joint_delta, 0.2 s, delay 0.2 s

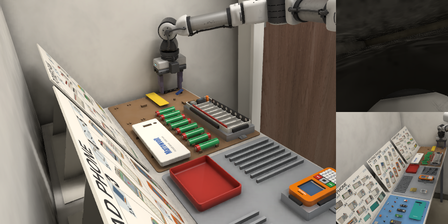R joints 83 90 -98 73 -94 78 -123, 679 -478 18, 6 -12 -99, -91 -41 0, 65. Torso joints 609. Base. Camera 670 556 405, 3 -90 -43, -99 2 -10

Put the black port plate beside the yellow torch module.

R501502502501502502500486 B500500500
